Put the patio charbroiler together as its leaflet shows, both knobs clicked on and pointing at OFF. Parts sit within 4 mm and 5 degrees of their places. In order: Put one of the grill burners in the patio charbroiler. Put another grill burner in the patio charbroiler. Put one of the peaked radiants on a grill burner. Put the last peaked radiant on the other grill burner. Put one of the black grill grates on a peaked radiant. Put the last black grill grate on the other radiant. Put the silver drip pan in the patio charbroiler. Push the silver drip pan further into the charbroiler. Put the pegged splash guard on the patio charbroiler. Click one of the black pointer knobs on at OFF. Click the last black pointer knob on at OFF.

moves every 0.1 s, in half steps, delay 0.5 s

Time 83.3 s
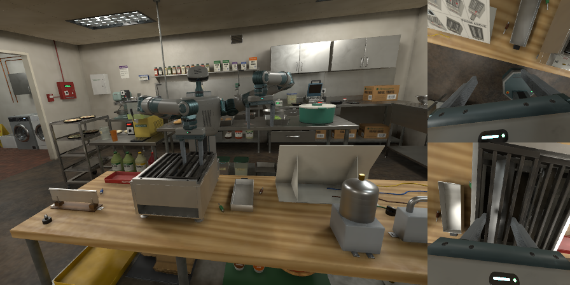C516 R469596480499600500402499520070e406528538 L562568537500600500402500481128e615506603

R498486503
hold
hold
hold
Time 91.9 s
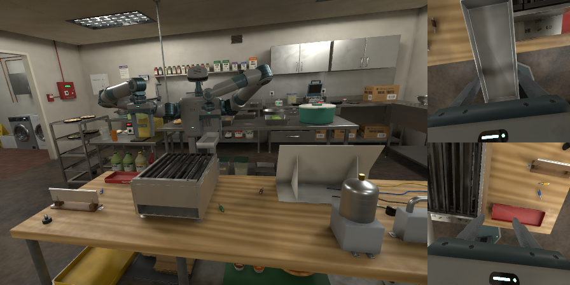C516 R402568522500600500402500519081e336517574 L489587564500600499402501519100e570495571

L491642523e426602441
L499626509e448600452
L501596506e465582463
R502498504 L499570504e475562476
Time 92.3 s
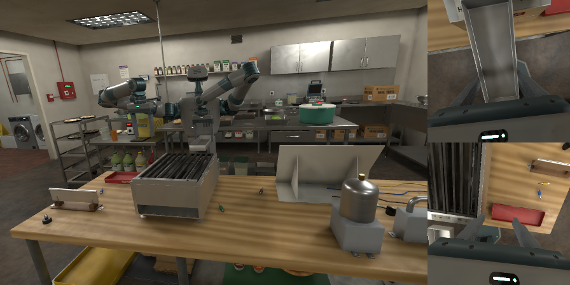C516 R402568522500600500402500519081e336517574 L477598585501600499402501520100e549493565

L501538503e487536486
L501518503e495518494
L502502501e501506498
Le503500499
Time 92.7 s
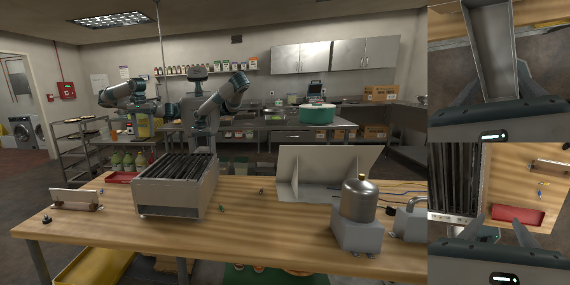C516 R402568522500600500402500519081e336517574 L474622591500600500402500520100e535507556

hold
hold
L498496489499500502500
L495494475
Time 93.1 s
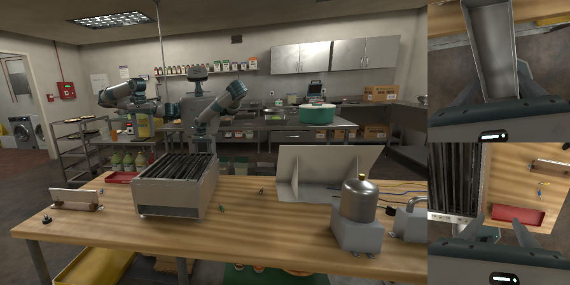C516 R402568522500600499402500519081e336517574 L474631591500600500402500520100e531515552

L493494461501500503500
L494494457
L492494458e517496504
L495496465e509494504
L496496478
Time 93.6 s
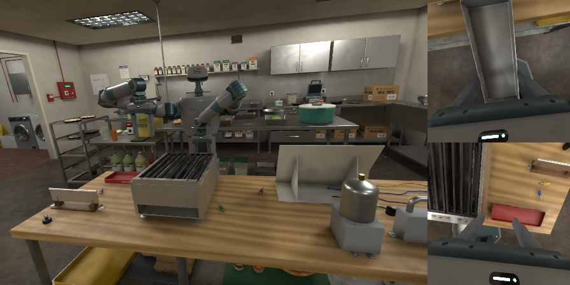C516 R402568522500600499402500519081e336517574 L474631591500600500402500520100e532515552

L498496489497500501500
hold
hold
hold
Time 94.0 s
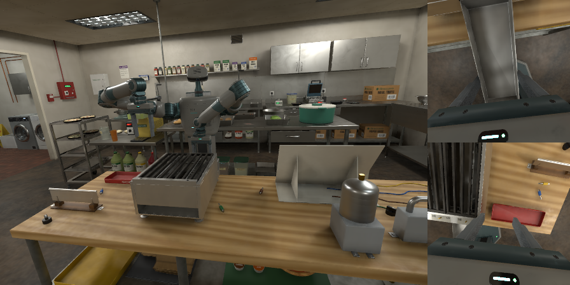C516 R402568522500600500402500519081e336517574 L473631584499600501402499520100e536515552

hold
hold
hold
hold
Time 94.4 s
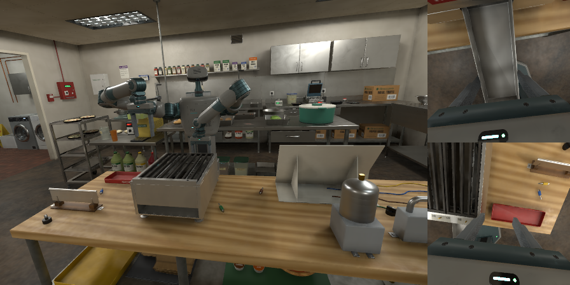C516 R402568522500600499402500519081e336517574 L472631581499600501402499520100e536514553

hold
L497496483
L493496464
L490496447500500500500
L489496439
L487498435
L488498433497500501500e507510497
L488498433e504510498
L488498433e502512497
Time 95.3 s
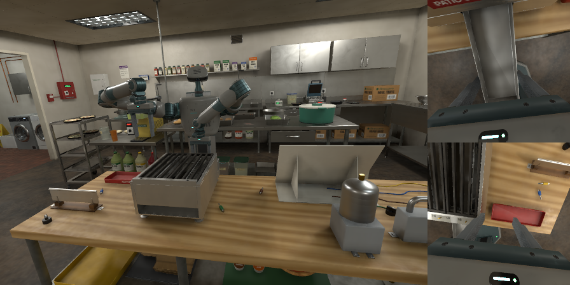C516 R402568522500600499402500519081e336517574 L471631579499600501402499520100e536515553

L488496433e502514497
L487496435e501516496
L488496436e501516496
L487498438e499518494
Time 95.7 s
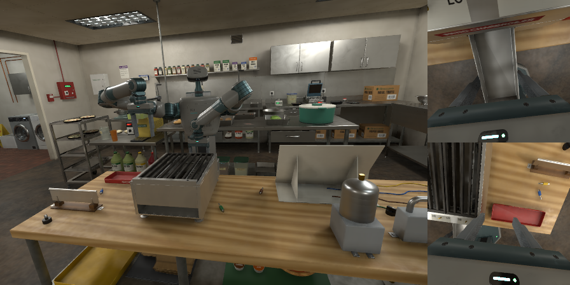C516 R402568522500600500402500519081e336517574 L469631568499600501402499520100e538516552

L490498447e496516495
L491498460e496514495
L496498478e495512497
L500498490500500500520e498504499
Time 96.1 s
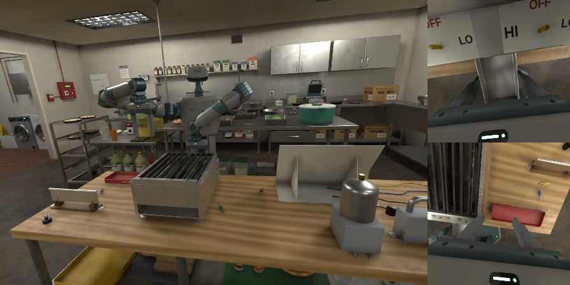C516 R402568522500600499402500519081e336517574 L467631557500600501402499520100e539518552

hold
L502498501
hold
L501500506
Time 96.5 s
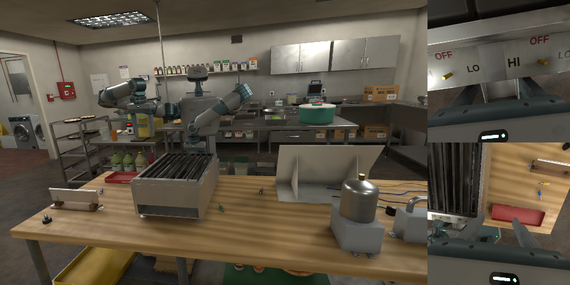C516 R402568522500600499402500519081e336517574 L465632548499600500402499520100e539520551

L506500523496500502500
L511498544493500503500
L518498573488500504500
L521498592483500503500
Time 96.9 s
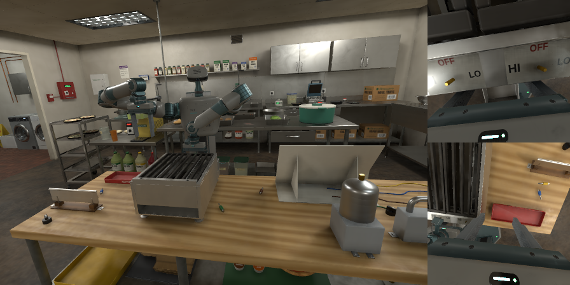C516 R402568522500600499402500519081e336517574 L465632546500600501402499520120e538520551

L522498605482500502500
L522498605482500502500
L519498589486500503500e471484504
L517498567489500502500e477490501
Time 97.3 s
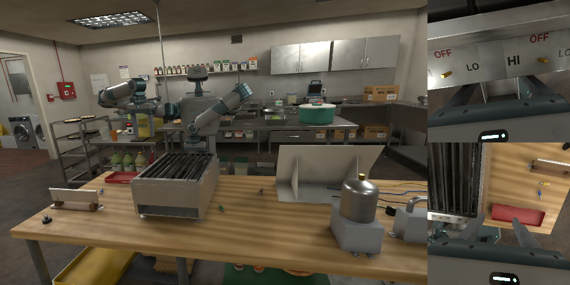C516 R402568522500600500402500519081e336517574 L466632550499600498402499520120e538520551

L511498540e488498499
Le493500500
hold
hold
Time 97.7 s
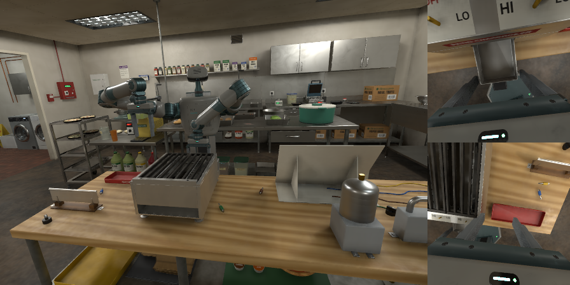C516 R402568522500600500402500519081e336517574 L469632566497599488402500520120e536514553

hold
L501498503500500500460
L502498504500500500460
L502498504499500502467
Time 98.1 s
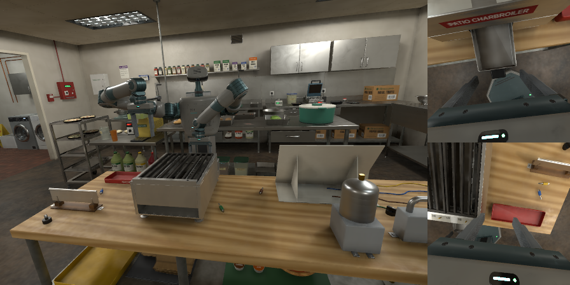C516 R402568522500600500402500519081e336517574 L470632572497599484402500520120e532513553

hold
L501500498
L496500481500500500500
L493500461
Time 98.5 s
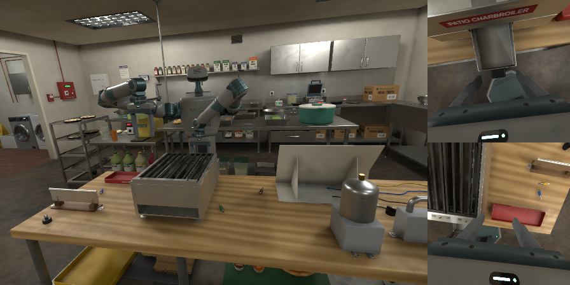C516 R402568522500600500402500519081e336517574 L470632572497599484402500520084e532513553

L488498443
L488498433
L487498428e509498501
L485498426
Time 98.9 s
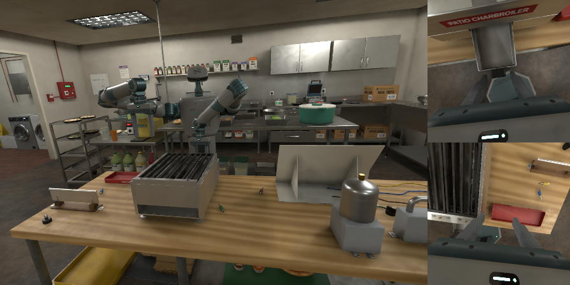C516 R402568522500600499402500519081e336517574 L470632572496599484402500520066e532513553

L485496426
L486496429
L489498439
L491498450
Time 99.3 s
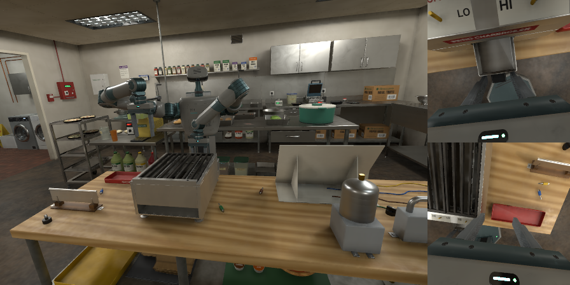C516 R402568522500600499402500519081e336517574 L468632563497599485402500520066e534513553

L493498461
L494498469
L498498482
hold
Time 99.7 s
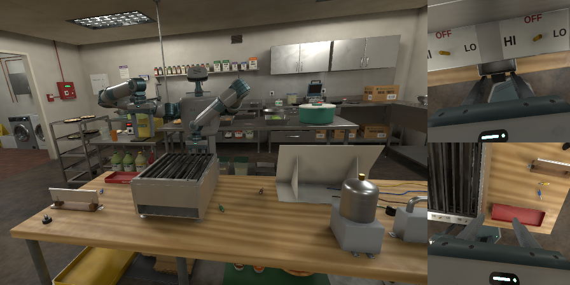C516 R402568522500600499402500519081e336517574 L466632551497599485402500520066e535514553

L501498498
hold
hold
R484504491501510503460 L504484515
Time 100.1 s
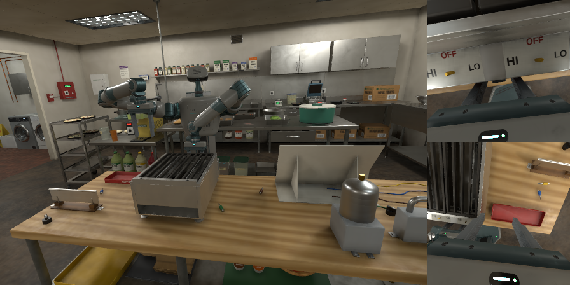C516 R402568522500600499402500519081e336517574 L465632545497599485402500520066e536515553

R463510479502522508460 L508464530
R431520462501538513470 L509426536e516442523
R408528451500552517500 L507392532e523422533
R388534440498562520500 L509364518500498500500e535410544
R380538434497568522500 L518352510503494499500e550414547
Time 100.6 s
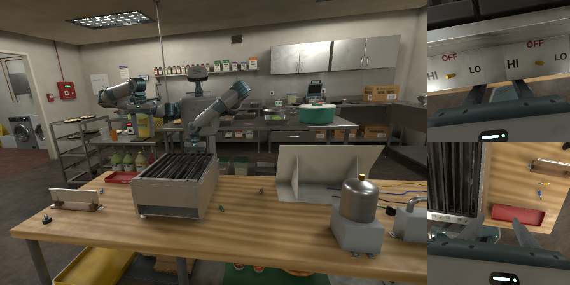C516 R402568522500600499402500519081e336517574 L465632544497599484402500520066e536515552

R375538431495570525500 L544356504507484500500e574426551
R374540429492570526500 L572364499510472502500e597440553
R375538428489570526500 L594376495515462503500e611452555
R375538428488570528500 L607382494516458501500e613460559
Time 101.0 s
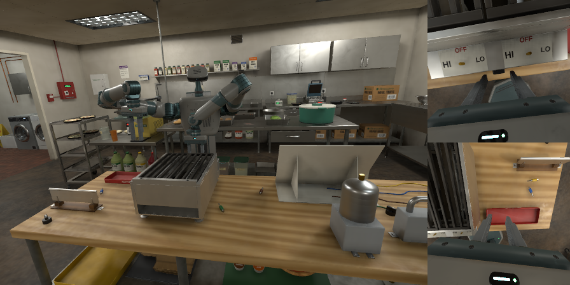C516 R391572516494600501409494540040e336518574 L466619548496599484402500520066e538508556

R374538429485568529500 L607388494516456501500e603468559
R371538430482568529500 L603394496514458500500e591474558
R372538428479568530500 L591408495513462499500e574478551
R372536428478566528500 L578422496511468498500
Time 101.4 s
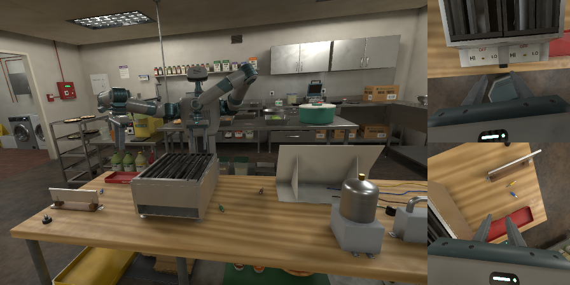C516 R370579504482598504432484572040e336521573 L473597549497599487401499510066e549494564

R376536429477564530500 L561440496509476497500
R381538432475560529500 L544456499507482497500
R399544442477552526500 L526474501
R419550456481540521500
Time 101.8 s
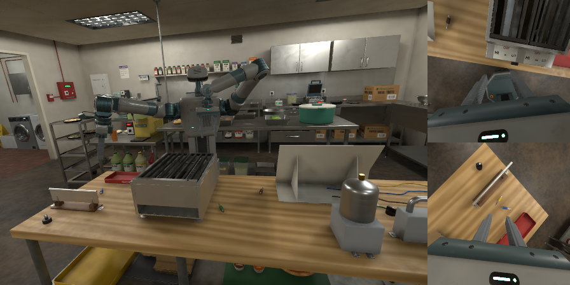C516 R350585492470595507467483593040e339523568 L489579547498600494401497486066e567487574

R449552472487526515500
R473546486
R492530494 L503498502
R498514499496500502500
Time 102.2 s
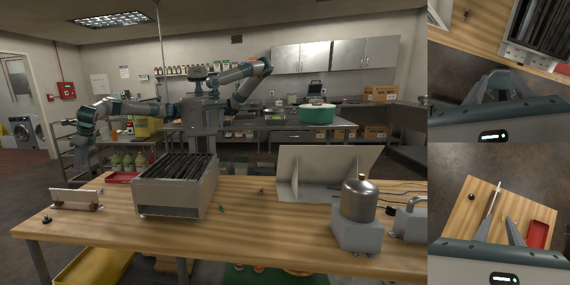C516 R330592481459591510505492600040e347528561 L499569546500600499404499473066e575485581

hold
hold
hold
R503520502
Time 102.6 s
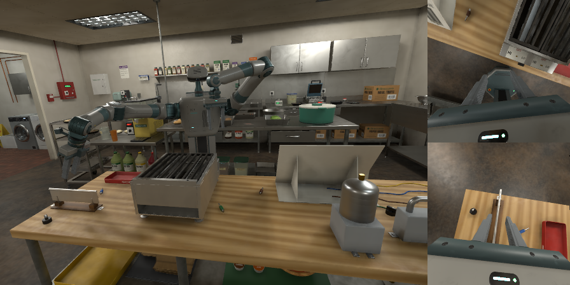C516 R321601476453588511520499598040e353535554 L500568546500600500404500472066e576484582

R503542502
R502570504
R502582504
R502582504
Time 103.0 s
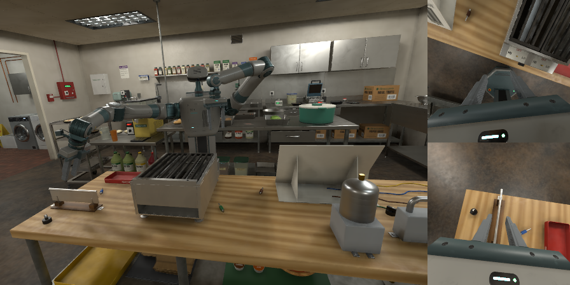C516 R321602475453588510520500598040e353536555 L500568546500600500404500472066e576484582

R503572502
R503556502
R503540502
R502524504
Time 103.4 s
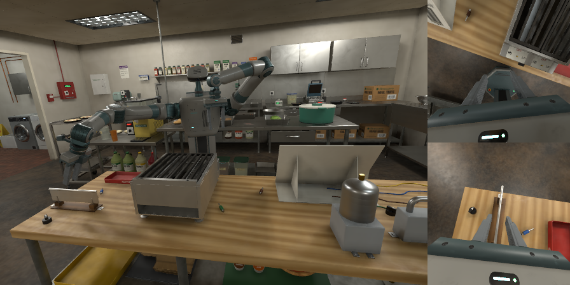C516 R321609475453588510520500598040e353539554 L500568546500600500404500472066e576484582

hold
hold
hold
R502496504500500500460
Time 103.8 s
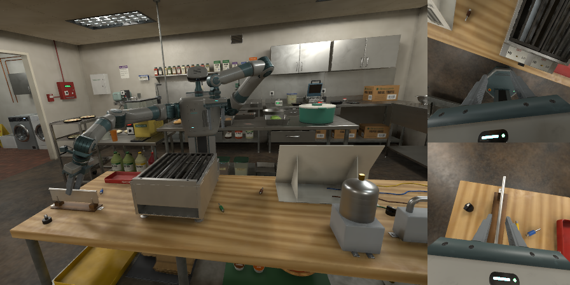C516 R321621475453588510520500598040e353545553 L500568546500600500404500472066e576484582

hold
hold
hold
R501492503
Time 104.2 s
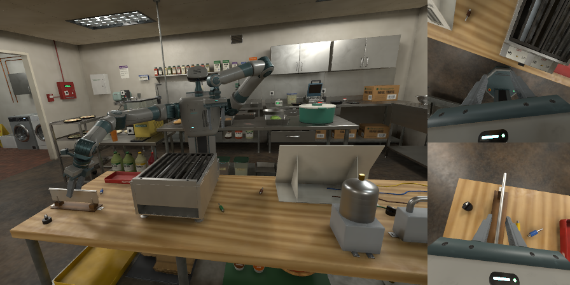C516 R321624475453588509520500598040e353547553 L500568546500600500404500472066e576484582

R501474503
R501450503
R502418504
R504398505
R505402503
R505420503
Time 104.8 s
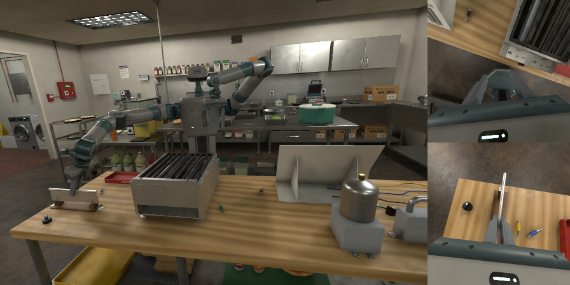C516 R321624475453588509520500598010e353547553 L500568546500600500404500472066e576484582

R503450502
hold
hold
hold
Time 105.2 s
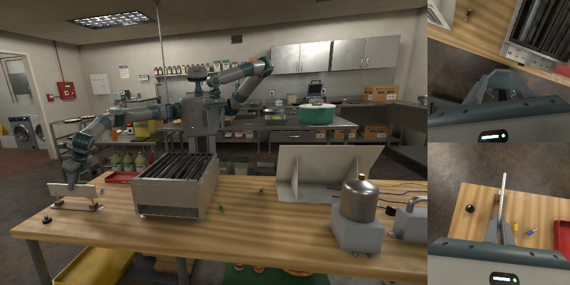C516 R320615475453588509520500598010e352542554 L500568546500600500404500472066e576484582

hold
hold
hold
R504492505
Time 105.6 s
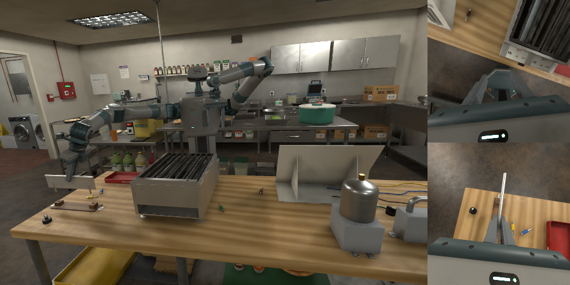C516 R321605475453588509520500598010e352538555 L500568546500600500404500472066e576484582

hold
R504490505
hold
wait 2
R502474508
